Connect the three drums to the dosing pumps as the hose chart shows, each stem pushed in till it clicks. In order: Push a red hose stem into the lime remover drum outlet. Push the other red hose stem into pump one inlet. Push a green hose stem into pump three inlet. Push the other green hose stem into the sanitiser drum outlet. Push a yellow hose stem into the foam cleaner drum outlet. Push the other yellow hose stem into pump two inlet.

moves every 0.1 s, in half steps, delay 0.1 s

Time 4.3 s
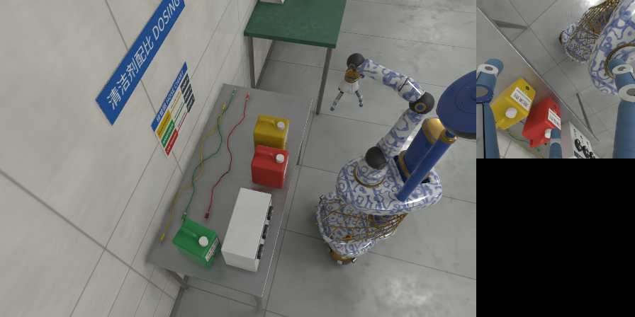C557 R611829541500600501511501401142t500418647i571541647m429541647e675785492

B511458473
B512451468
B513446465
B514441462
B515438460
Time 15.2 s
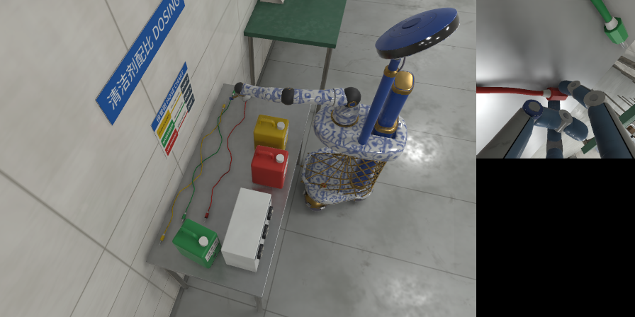C557 R485933644513586549523450583023t500529602i514505650m486505650e546857576

R501506498498500499500e507476530
Re507480535
Re508482538
Re507486539
Re509490540
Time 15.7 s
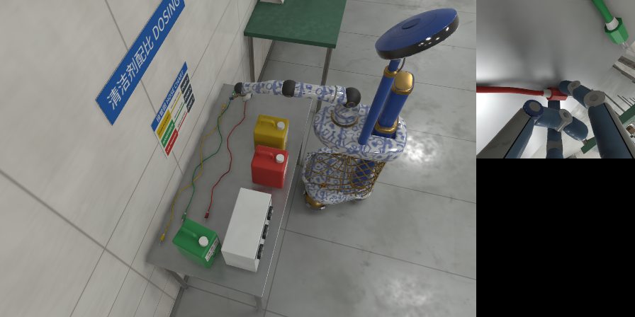C557 R485933644513586549523450583024t500529602i514506650m486505650e547850584

Re509494540
R501506498500498500500e507494539
R502492496503494499500e509478522
R504474493505488498500e509458500
R506444483511478496500
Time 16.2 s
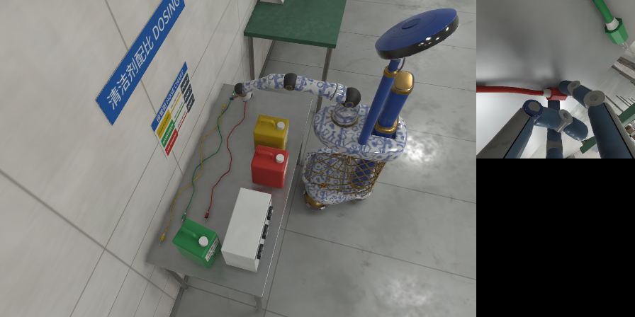C557 R485932644512586550521449583023t500529602i514505650m486504650e550846593

R509418473515468497500
R511402461520462497500
R512396450521460497500
R511398443522458500500
R509398437521458502500
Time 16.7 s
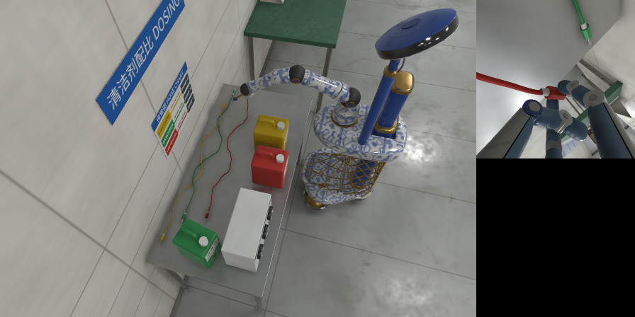C557 R487911636497577563497437577023t500529602i514504650m486503649e557821581

R509402430521458504500e567414444
R507406425521458506500e570424450
R504412417521458508500
R502416411519460507500
R499424410516460508500
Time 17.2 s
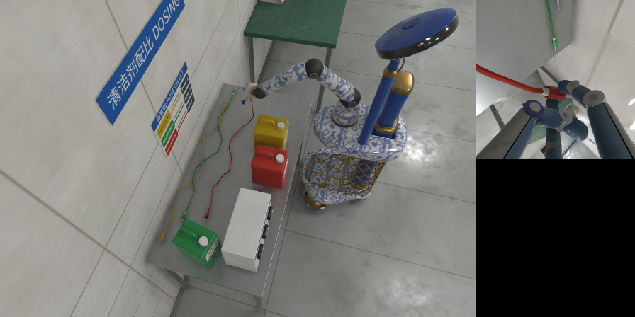C557 R488886618467563570473422557023t500529602i514504650m486503649e575799566

R496430406515458510500
R496436402514458512500
R493442395512458511500
R489450393512460513500
R487456393509460513500
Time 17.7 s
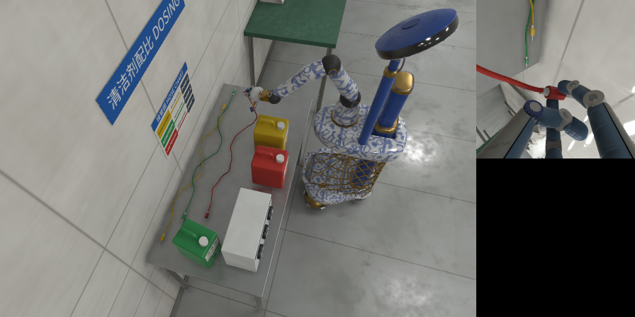C557 R486867592436550559464413534023t500529602i514504650m486503649e592788560

R486462392507462513500
R484466391507462513500
R481470387505462512500
R481474387504464511500
R479478386504464511500
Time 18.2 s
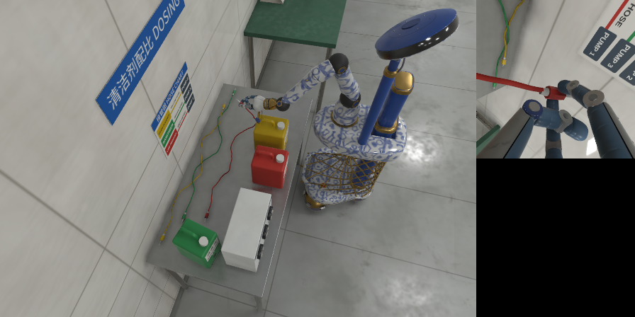C557 R481857562415538536465407515023t500529602i514504650m486503649e598785558

R479482386504466511500
R478484385502466510500
R477488387500466509500
R476490384500468509500
R477492387498470508500
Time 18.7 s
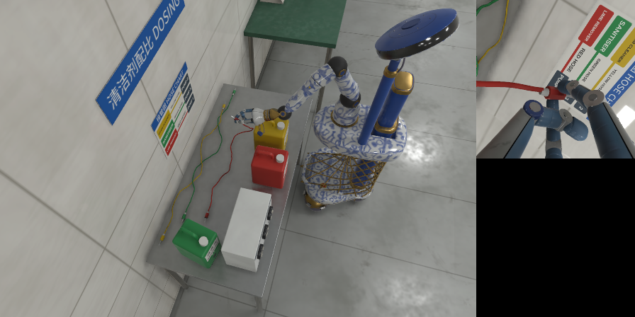C557 R476852531405529509471404503023t500529602i514504650m486503649e596787554

R478494384499470506500e473520473
R480498384500470504500e472522470
R486500383500472504500e472524470
R490504383498474504500e472528472
R497506382499476502500e475528469
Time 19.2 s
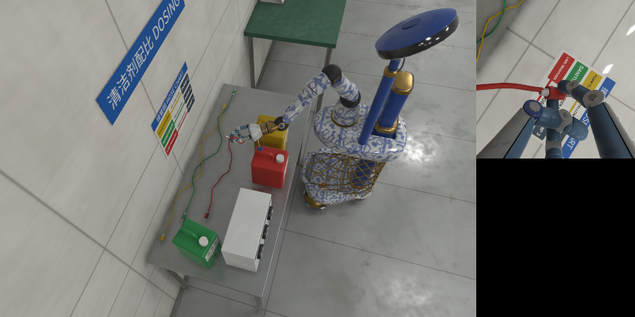C557 R470851499404525485476403496023t500529602i514503650m486503649e589793546

R506508382500476500500e479528467
R526512387499480497500e493522465
R546516396500484496500e505516464
R567518408501490494500e520506465
R584524424503496490500e532498467
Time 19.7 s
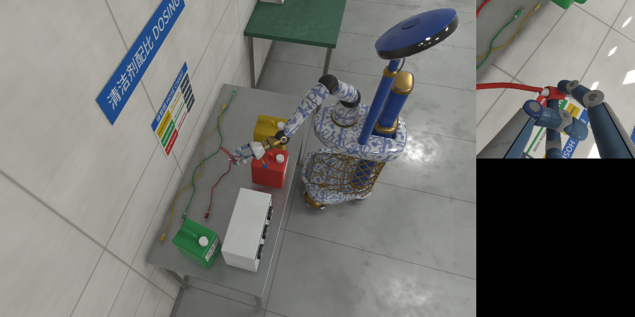C557 R475854469409526467476403492023t500529602i514503650m486503649e586799537

R596528439505502487500e544492466
R602534449505506485500e549492466
R606538460506510483500
R604546468507516481500
R603552474506520479500
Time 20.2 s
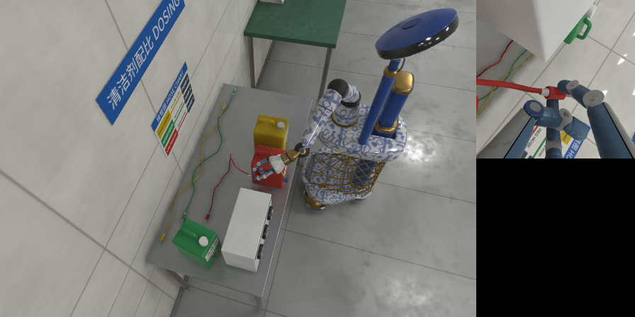C557 R501862453412537470465407489023t500529602i514503650m486503649e597798529

R602560476506522476500
R598566485506526474500
R592572491505528473500
R588578500504528471500
R583582509504530471500
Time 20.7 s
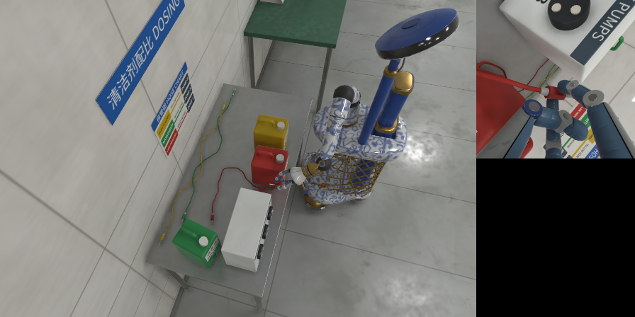C557 R527879448418556489445417494023t500529602i514503650m486503649e602801521

R576586523502530470500
R570590534499530470500
R559588548498526470500
R553588559498524470500
R541582566496522473500
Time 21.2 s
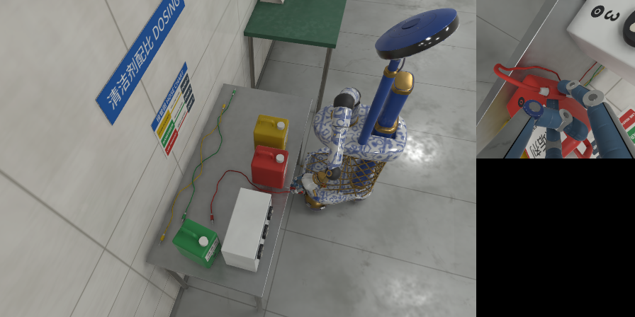C557 R547902455434575507425434510023t500529602i514503650m486503649e602807515

R532574570497520476500
R518554561497514480500
R510536546497506487500
R504520527497502492500
hold
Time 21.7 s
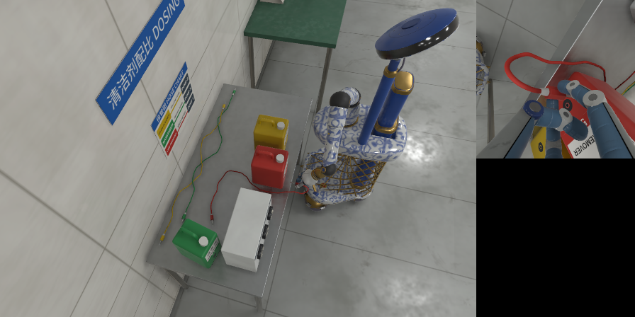C557 R555919471450586513417449522023t500529602i514504650m486503649e598806518

hold
R500498500
hold
hold
hold
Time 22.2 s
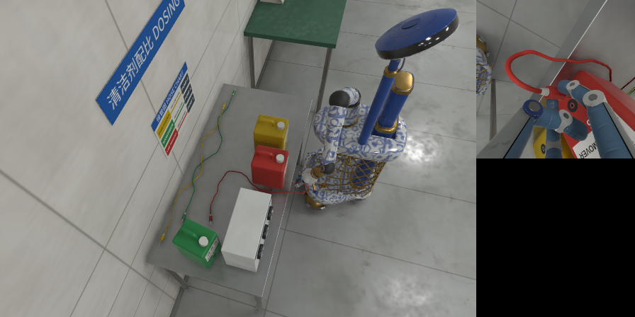C557 R555920472452587512416450523023t500529602i514504650m486503649e598805518

hold
R496502512501500498500
R492506525
R488506537499498497500
R488506541
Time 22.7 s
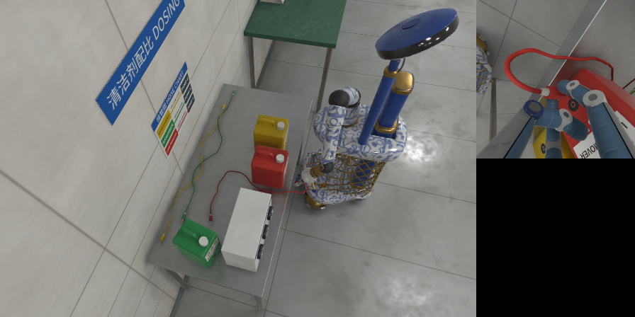C557 R554920474453587513416451523023t500529602i514504650m486503649e597805519

R488506537499498497500
R491506527
R489504517501500498500
R488502510
R487500504
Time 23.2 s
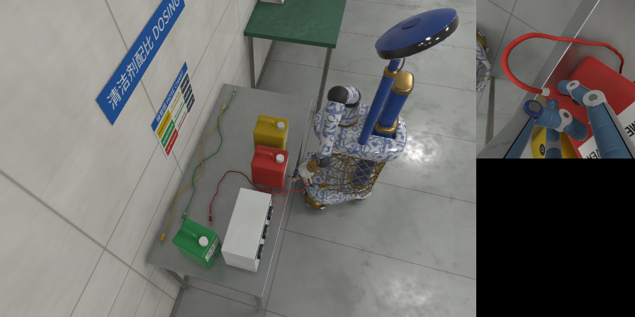C557 R551922482454588512415453522023t500529602i514504650m485502649e596802523

R485498503
R484498505
R484500505
R489500504
hold
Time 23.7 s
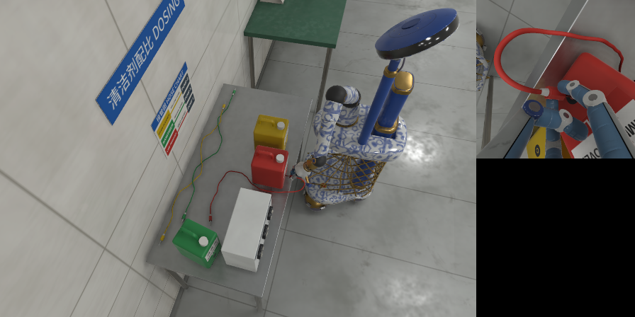C557 R547922483454588512415453522023t500529602i514504650m486502649e594803524

hold
hold
R497500501
R495500502
R489500504
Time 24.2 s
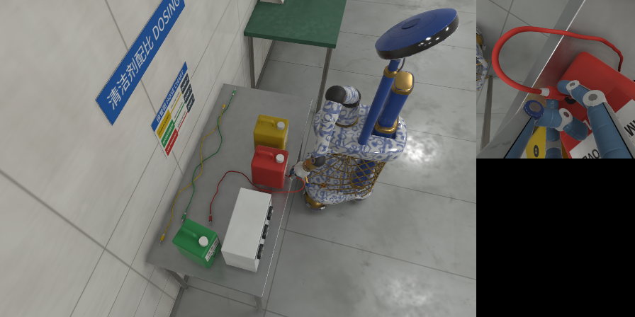C557 R547922483454588512415453522023t500529602i514504650m486502649e594803524

R487500504
R484500505
R481498506
R481498506
R487500504
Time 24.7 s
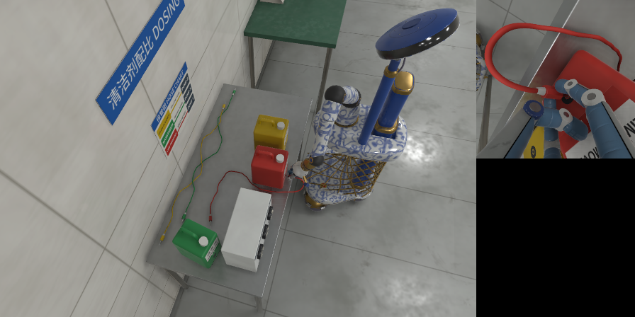C557 R544921484454588512415453521022t500529602i514500649m485499649e593803525

R495500502
R500502500
hold
hold
hold
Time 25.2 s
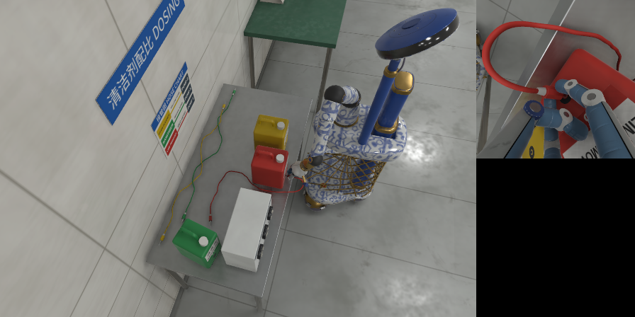C557 R544922484454588512415453522022t500529602i514500649m485499649e592803525

Ri510506500m490506500
Ri509505499m491505499
Ri509505499m491505499
Rt500499499i510507500m490507500
Ri504507500m497507500
Ri501506500m500507500
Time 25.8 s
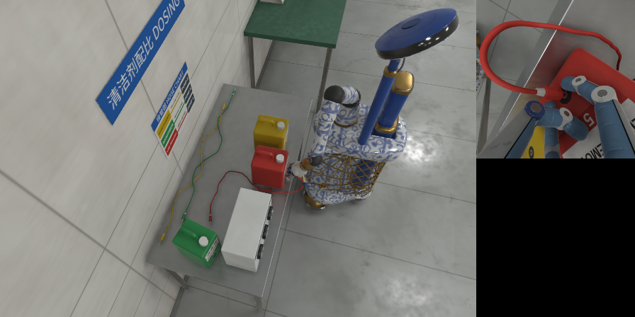C557 R543922484454588512415453522035t500529602i523506648m476505648e592803525

Ri498504499m503505499
Rt500501501m502503499
Ri499502499m501502499
hold
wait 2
R517502497501502503500
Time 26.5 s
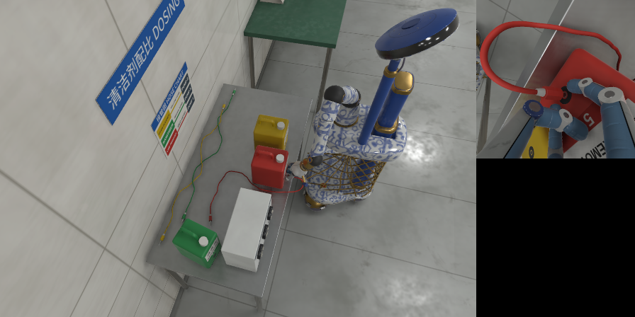C557 R543922484454588512415453522038t500529602i523513647m477513647e592803525

R532504494501504503500
R538506492500504504500
R530506493501504503500
R518504496501502503500
hold
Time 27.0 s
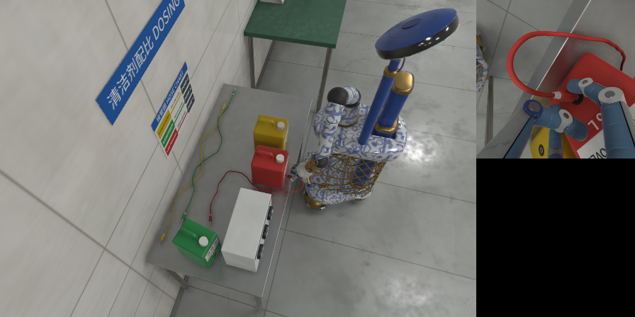C557 R550923483452587513416450524038t500529602i523513647m477513647e596804522

R502500501
hold
Ri492495500m509495500
Ri487493498m513493498
Ri487493498m513493498
